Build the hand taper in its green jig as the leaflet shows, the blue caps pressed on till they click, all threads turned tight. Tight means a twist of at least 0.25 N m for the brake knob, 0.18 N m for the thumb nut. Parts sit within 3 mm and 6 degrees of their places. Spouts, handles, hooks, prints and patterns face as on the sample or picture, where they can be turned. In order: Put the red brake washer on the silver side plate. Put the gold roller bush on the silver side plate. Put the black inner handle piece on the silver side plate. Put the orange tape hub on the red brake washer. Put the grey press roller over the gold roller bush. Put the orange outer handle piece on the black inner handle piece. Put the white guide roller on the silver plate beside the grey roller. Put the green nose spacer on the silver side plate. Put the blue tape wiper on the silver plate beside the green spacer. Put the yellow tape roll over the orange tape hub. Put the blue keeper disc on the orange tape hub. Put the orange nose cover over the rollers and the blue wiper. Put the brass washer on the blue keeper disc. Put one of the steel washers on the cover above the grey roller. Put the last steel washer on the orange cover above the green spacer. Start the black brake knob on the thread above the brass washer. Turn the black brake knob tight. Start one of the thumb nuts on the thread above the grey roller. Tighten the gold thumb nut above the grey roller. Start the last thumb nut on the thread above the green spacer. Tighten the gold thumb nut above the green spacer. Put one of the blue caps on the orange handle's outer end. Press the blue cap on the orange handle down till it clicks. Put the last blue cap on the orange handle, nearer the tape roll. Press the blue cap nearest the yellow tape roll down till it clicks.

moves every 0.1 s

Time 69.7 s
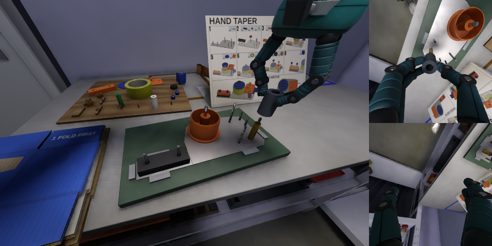C540 R585493251525594523433500574126t500425646i512574647m488574647e622439184 L545526304501600500439500579020t500519645i512481647m488483647e470473311 E528540

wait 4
L500501500
hold
hold
hold
L499503501
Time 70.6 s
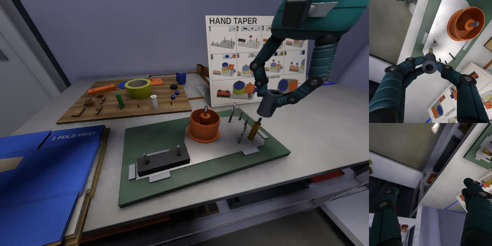C540 R585493251525594523433500574126t500425646i512574647m488574647e622439184 L545527304501600500439500579020t500519645i512481647m488483647e470473311 E528540

L499506501499500501500
L498508501
L499508500499500501500
L499507500499499500500
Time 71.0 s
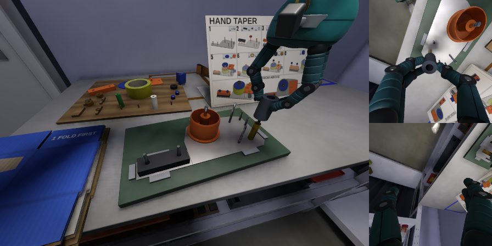C540 R585494251525594523433500574126t500425646i512574647m488574647e622439184 L544530305500600499439500579020t500519645i512481647m488483647e470475311 E528540

L500506500
L500506501
L500506500
hold
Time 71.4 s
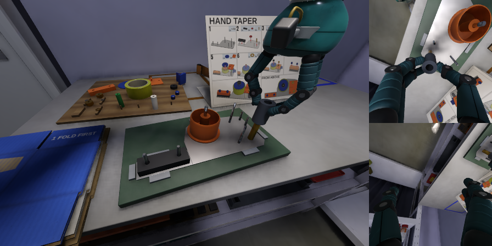C540 R585493251525594523433500574126t500425646i512574647m488574647e622439184 L544532305500600499438501579020t500519645i512481647m488483647e470476311 E528540

hold
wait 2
L501501500
L501503500
L500504500
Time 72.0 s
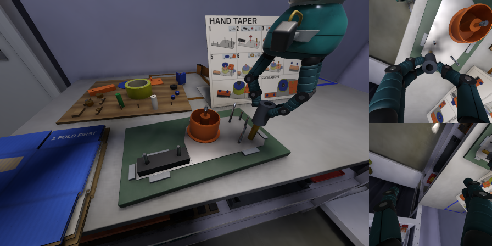C540 R585493251525594523433500574126t500425646i512574647m488574647e622439184 L544533305500600499438501579020t500519645i512481647m488483647e470477311 E528540

L500506500
L500508500
L500514500
L500519501
